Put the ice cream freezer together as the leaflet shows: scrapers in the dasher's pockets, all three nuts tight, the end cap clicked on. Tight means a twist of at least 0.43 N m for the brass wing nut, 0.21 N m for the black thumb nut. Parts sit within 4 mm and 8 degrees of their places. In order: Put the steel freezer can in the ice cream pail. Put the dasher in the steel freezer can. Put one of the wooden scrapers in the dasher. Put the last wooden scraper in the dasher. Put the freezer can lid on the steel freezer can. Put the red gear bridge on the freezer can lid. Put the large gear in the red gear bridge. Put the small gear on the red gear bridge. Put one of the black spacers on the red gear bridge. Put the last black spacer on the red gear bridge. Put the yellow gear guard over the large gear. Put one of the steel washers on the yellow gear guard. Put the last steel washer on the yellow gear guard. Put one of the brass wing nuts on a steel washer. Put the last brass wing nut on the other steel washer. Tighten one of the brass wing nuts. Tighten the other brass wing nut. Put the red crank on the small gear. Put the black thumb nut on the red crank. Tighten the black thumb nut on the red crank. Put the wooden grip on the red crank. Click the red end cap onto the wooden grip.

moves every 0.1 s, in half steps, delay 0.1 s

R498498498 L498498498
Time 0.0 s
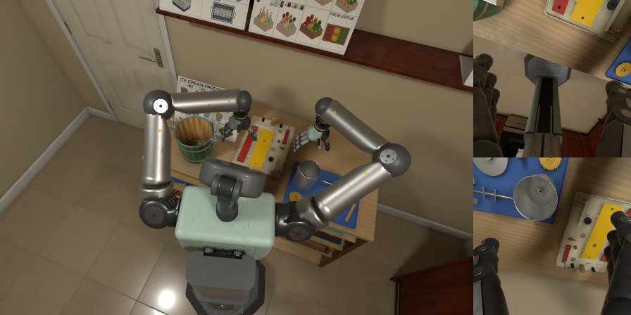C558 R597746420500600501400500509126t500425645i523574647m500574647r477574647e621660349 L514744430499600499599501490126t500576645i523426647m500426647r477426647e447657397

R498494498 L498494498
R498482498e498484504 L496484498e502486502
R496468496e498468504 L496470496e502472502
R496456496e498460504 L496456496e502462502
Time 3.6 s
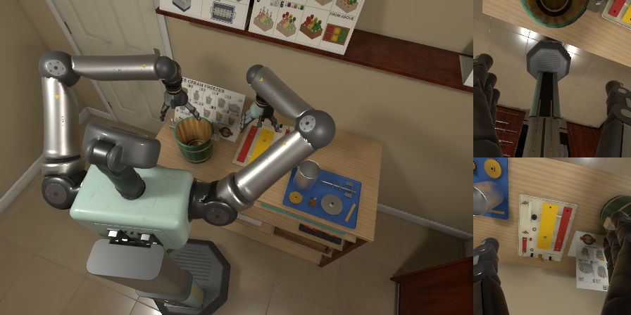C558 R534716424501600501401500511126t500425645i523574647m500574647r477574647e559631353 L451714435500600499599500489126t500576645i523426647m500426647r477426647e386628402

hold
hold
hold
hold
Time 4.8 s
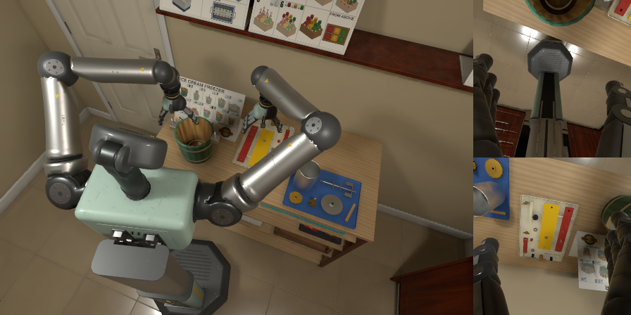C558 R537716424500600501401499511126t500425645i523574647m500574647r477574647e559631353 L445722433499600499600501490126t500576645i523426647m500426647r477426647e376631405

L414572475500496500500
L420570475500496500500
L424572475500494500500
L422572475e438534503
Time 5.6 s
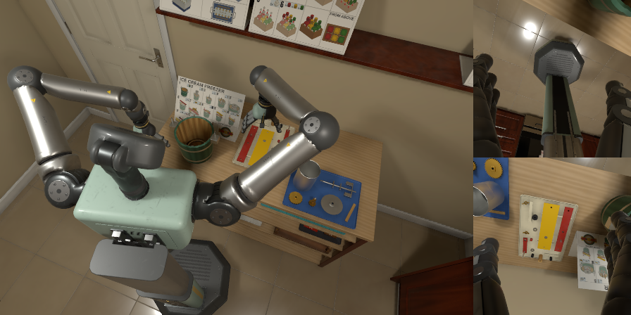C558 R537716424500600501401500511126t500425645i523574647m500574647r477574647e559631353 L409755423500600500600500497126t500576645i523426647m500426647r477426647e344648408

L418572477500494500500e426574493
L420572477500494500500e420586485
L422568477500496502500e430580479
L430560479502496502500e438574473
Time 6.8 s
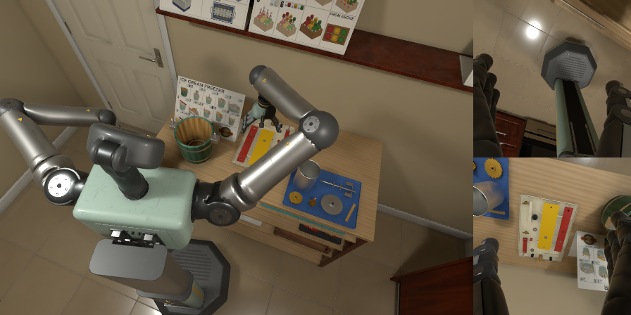C558 R536716424500600501401500511126t500425645i523574647m500574647r477574647e559631353 L385777417500600500600500502126t500576645i523426647m500426647r477426647e321672400

L498498496
hold
L500498496
hold
hold
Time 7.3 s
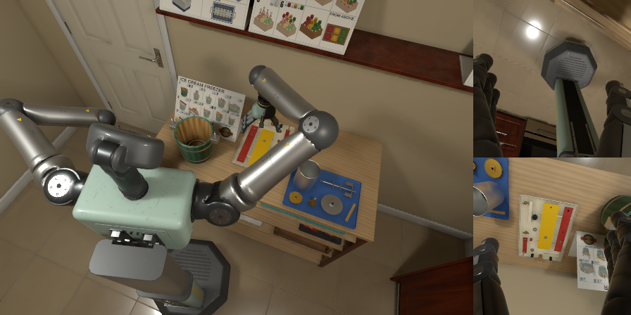C558 R536716424500600501401500511126t500425645i523574647m500574647r477574647e559631353 L384777417500600500600500502126t500576645i523426647m500426647r477426647e321672400

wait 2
R502496496500502500500
R508494494502506502500
R514490492504508506500e508500480
R520486490506512508500e508498472
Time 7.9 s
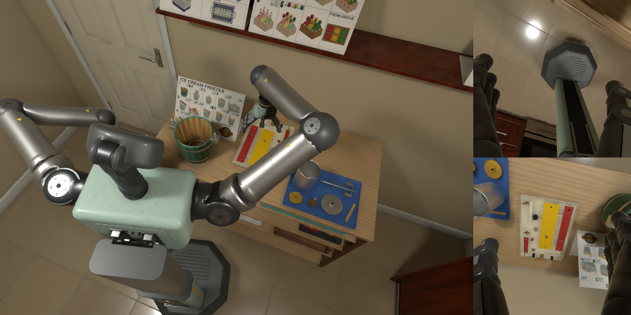C558 R538715424498600502401498514126t500425645i523574647m500574647r477574647e560631350 L384777417500600500600500502126t500576645i523426647m500426647r477426647e321672400

R524484488506516510500e512500466
R528484486506518514500e515504460
R530482484508518516500e519506452
R530482484510520518500e521510448
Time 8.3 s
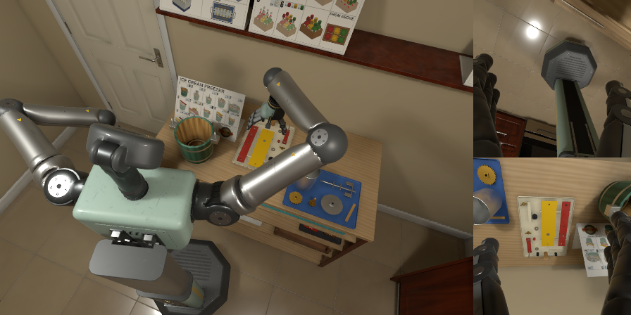C558 R544712421488599508405487527126t500425645i523574647m500574647r477574647e564632340 L384777417500600500600500502126t500576645i523426647m500426647r477426647e321672400

R526482482510522522500e521516446
R524484480510522526500e523524444
R522486480510520528500e523530444
R518488482510520530500e523534446
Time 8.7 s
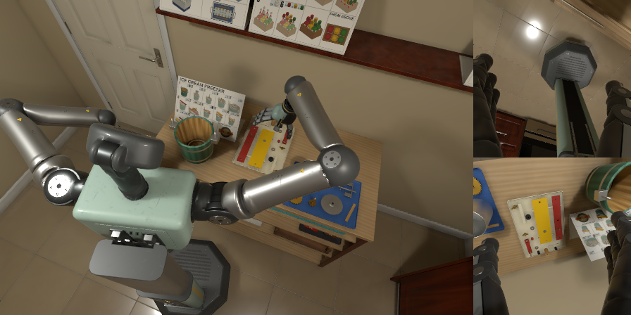C558 R549708418472594519415466540126t500425645i523574647m500574647r477574647e570637326 L384777416500600500600500502126t500576645i523426647m500426647r477426647e321672400

R512490484510518532500e523540448
R504492486508516532500e523544454
R498492488508514534500e523550460
R492492492508510534500e522552466
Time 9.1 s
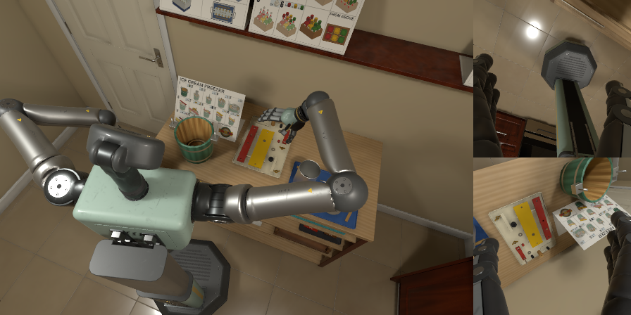C558 R550706416452582531432443546126t500425645i523574647m500574647r477574647e575648315 L385777416500600500600500502126t500576645i523426647m500426647r477426647e321672400

R486494496508506532500e522554474
R480494498508504532500e520554482
R476494498506500532500e518552486
R474494500506498528500e516550494
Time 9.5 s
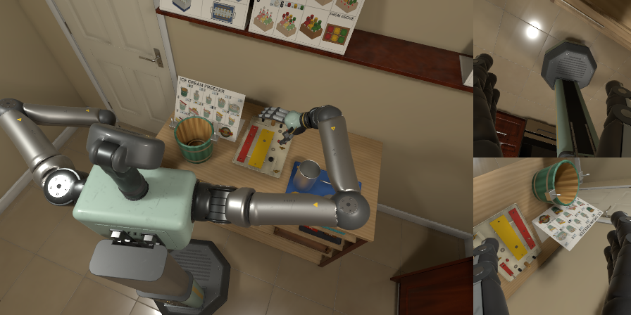C558 R546705416434566536449426544126t500425645i523574647m500574647r477574647e579659309 L385777416500600500600500502126t500576645i523426647m500426647r477426647e321672400

R472492502506498526500
R472490502504496524500
R474492500502496520500
R476492500502496516500
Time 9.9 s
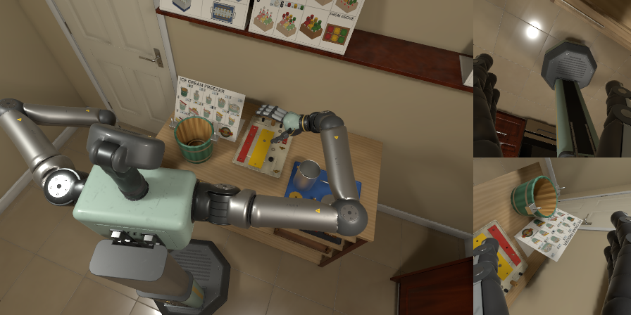C558 R541703417423552536463417540126t500425645i523574647m500574647r477574647e582668309 L385777417500600500600500502126t500576645i523426647m500426647r477426647e321672400

R480492500502496512500
R484494500502496510500e508524508
R488494500502498506500
R492496498502498504500
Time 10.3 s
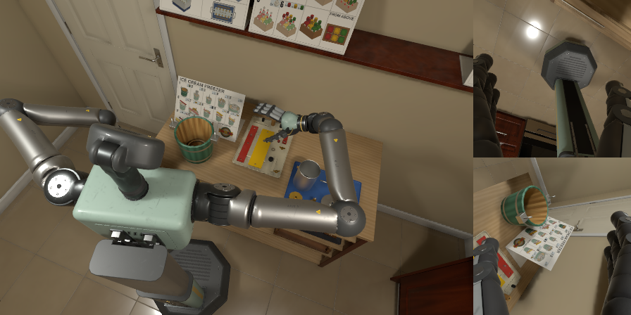C558 R537702417418546535468413538126t500425645i523574647m500574647r477574647e583672310 L385777416500600500600500502126t500576645i523426647m500426647r477426647e321672400

hold
hold
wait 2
R496498496
R494496496
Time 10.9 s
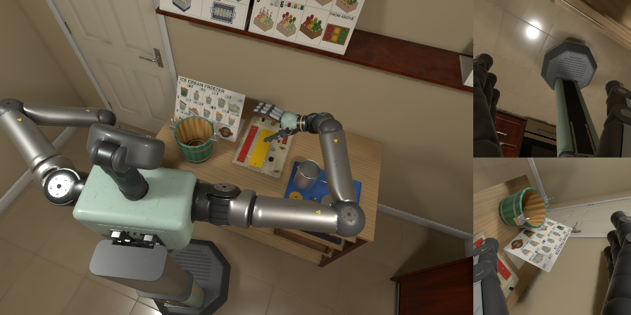C558 R537702417418545535469413538126t500425645i523574647m500574647r477574647e583672310 L385777416500600500600500502126t500576645i523426647m500426647r477426647e321672400

R494496496
hold
hold
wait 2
R496502498
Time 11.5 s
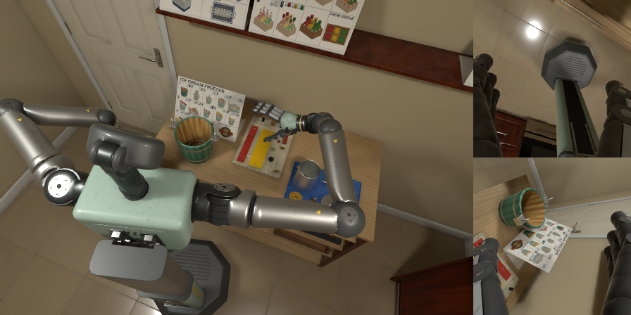C558 R536701417418545535469413538126t500425645i523574647m500574647r477574647e583672310 L385777417500600500600500502126t500576645i523426647m500426647r477426647e321672400

R492506500500500502500e504518510
R490510504500498504500
R488514508500498504500
R482518510500498504500e506526522
